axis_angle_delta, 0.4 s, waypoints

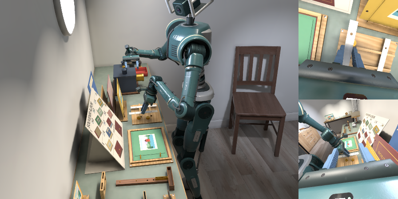R 379 -81 276, -1 99 -17, 100 1 0, 60. L 336 121 67, 41 0 -91, 1 -100 1, 23. Base. Camera 402 1633 909, -6 -89 -45, -99 9 -5

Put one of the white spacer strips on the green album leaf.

right position: 0.0 0.0 0.0
left position: 2.2 14.9 0.8; rotation: 0.94 -0.31 -0.12 0.1; gripper: 0.0
base: 0.0 0.0 0.0
